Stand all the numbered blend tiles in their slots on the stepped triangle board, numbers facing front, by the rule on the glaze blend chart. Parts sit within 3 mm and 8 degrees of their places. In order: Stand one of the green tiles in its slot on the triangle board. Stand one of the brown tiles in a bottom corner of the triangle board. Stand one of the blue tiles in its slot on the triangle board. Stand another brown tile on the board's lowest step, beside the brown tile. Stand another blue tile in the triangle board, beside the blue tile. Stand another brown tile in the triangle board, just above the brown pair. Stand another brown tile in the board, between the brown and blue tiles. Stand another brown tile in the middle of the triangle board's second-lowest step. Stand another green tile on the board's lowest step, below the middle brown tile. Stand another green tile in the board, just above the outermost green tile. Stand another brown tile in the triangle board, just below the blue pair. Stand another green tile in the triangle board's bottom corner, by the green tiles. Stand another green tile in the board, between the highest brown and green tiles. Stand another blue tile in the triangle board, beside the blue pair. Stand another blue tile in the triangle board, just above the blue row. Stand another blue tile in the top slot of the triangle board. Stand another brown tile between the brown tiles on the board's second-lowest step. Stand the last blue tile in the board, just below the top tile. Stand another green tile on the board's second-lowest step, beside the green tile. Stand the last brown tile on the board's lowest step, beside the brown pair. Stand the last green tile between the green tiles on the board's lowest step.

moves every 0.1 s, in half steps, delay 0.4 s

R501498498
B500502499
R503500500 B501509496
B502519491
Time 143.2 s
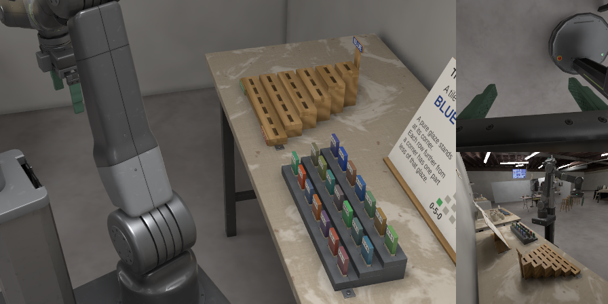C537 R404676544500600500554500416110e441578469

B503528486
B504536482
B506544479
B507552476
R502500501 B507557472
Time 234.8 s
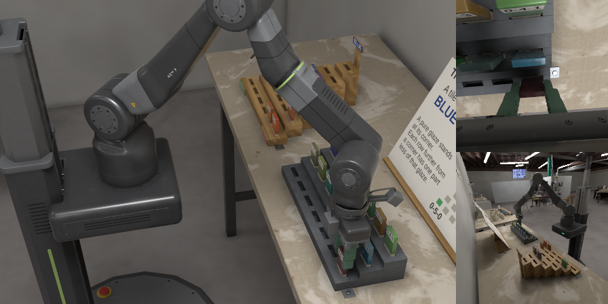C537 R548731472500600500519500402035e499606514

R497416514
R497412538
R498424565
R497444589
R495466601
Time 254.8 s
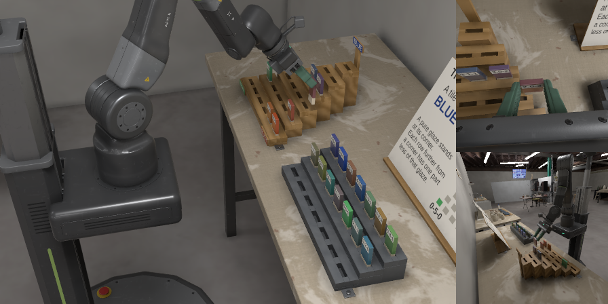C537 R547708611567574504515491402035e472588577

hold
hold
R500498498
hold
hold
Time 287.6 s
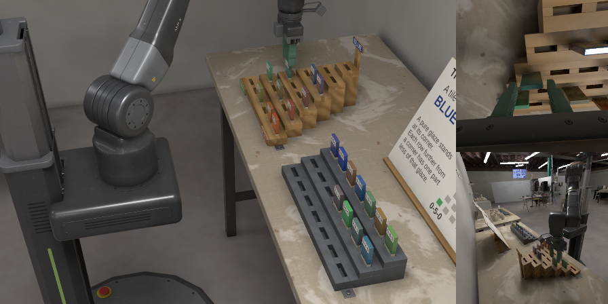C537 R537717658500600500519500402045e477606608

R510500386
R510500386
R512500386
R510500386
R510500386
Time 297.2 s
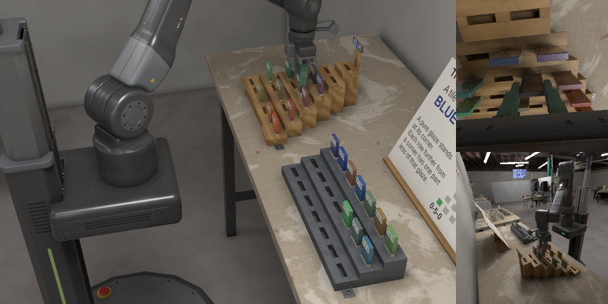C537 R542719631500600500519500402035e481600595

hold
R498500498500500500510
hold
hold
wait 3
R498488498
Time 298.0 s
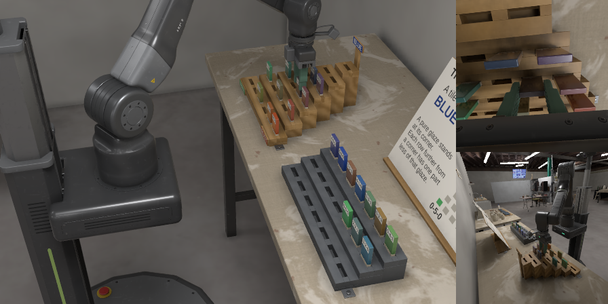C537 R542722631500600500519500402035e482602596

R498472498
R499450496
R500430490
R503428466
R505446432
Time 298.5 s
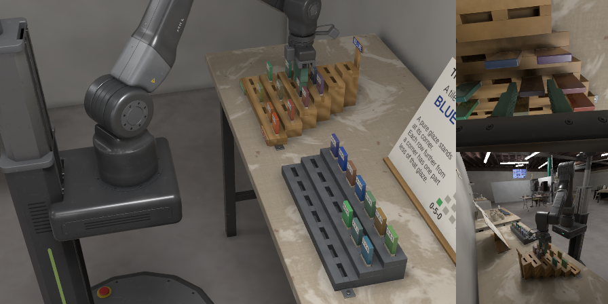C537 R542721631500600500519500402045e482601596

R508470404
R509488392
R509498388
R509500388
R509500388
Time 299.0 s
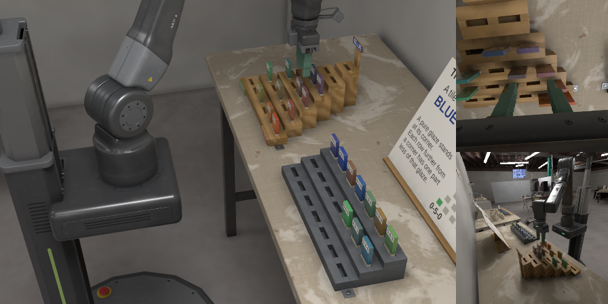C537 R543706621500600500519500402045e476594588

R510500388
R510502388
R510500388
R508500387
R509500390
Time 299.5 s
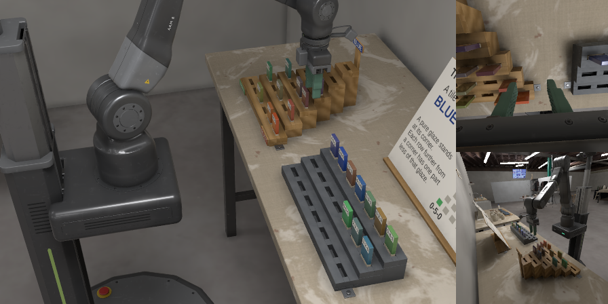C537 R546706591500600500519500402045e477589574

R509502390
R510502388
R510502388
R509500390
R509500390
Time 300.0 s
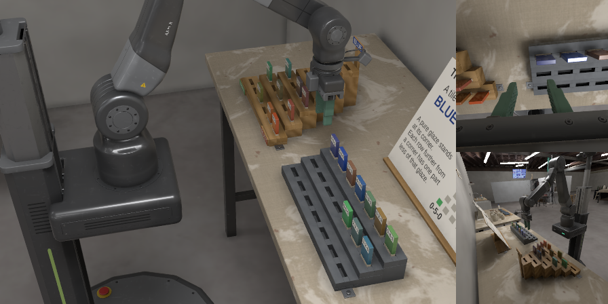C537 R549706562500600501519501402045e478587561

R509502390
R509502390
R509502390
R508510396
R508526408
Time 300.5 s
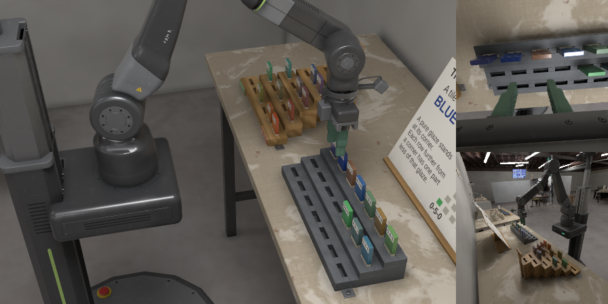C537 R552707532500600501519501402045e482588549

R505538432
R501538464
R498528487
hold
hold
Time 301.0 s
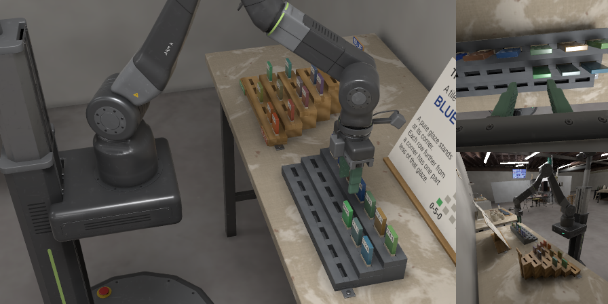C537 R555711504500600501519501402045e489593536

hold
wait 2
R497500506
hold
R497498504
hold
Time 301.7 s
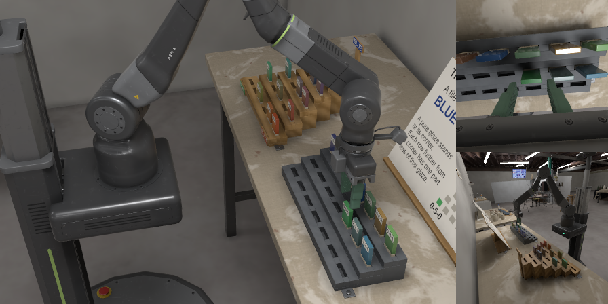C537 R555716501500600500519500402045e493596532

hold
R498510502
R498524502
R498534502
R498538502
R498532502
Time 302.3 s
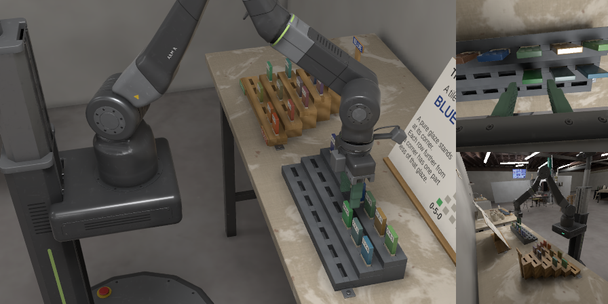C537 R555716502500600500519500402045e493596533

R498522500
R498510500
hold
hold
R498498502500500500460
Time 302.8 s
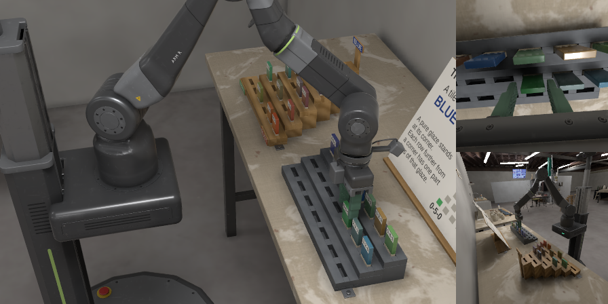C537 R555725502500600500519500402045e497600532

R498498502500500500460
R498498502500500500460
hold
R498498502500500500460
R500498502500500500490
R500496502500500500490
R498484502500500500490
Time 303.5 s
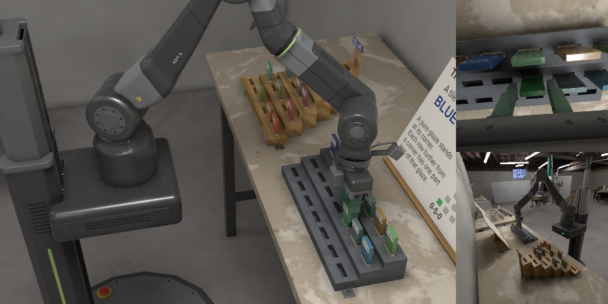C537 R555726502500600500519500402043e498600531

R498464502
R497440507
R492428519
R485436548
R477456579
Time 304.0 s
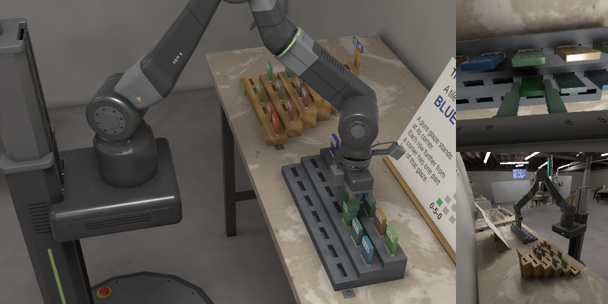C537 R555725502500600500519500402035e498600532

R473478599
R470492604
R469498606
R467498606
R469498606
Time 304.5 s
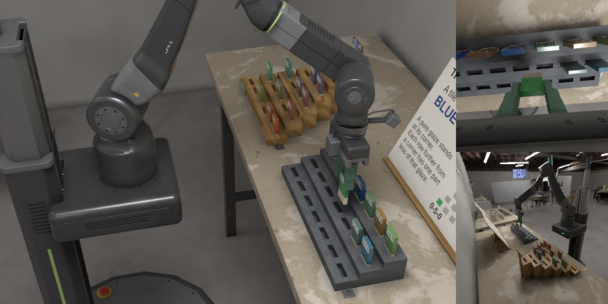C537 R552710511500600500519500402035e487591538

R467498606
R469498606
R470498604
R470498604
R469498606
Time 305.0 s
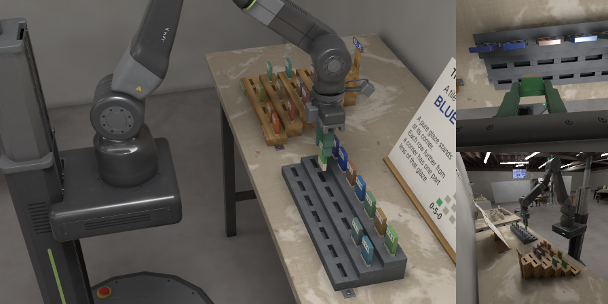C537 R545710537500600500519500402035e479587551

R469498606
R470498604
R470498604
R470500604
R469500606
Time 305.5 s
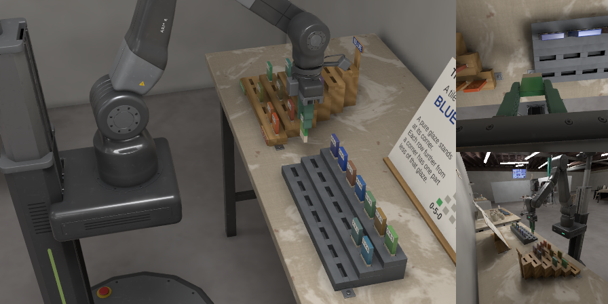C537 R538709565500600500519500402035e472584562

R469498606
R472498605
R472498605
R472498605
R470500604
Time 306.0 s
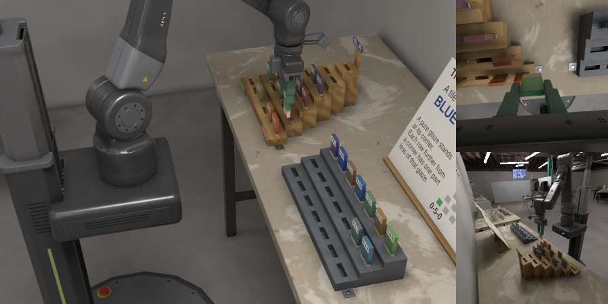C537 R529709596500600500519500402035e468585574

R470500604
R470498604
R470498602
R470500602
R470504602
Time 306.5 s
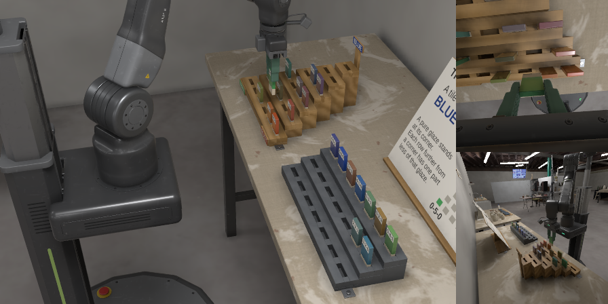C537 R521709625500600500519500402035e465588586

R472512601
R476532583
R482550562
R489550535
R496538511
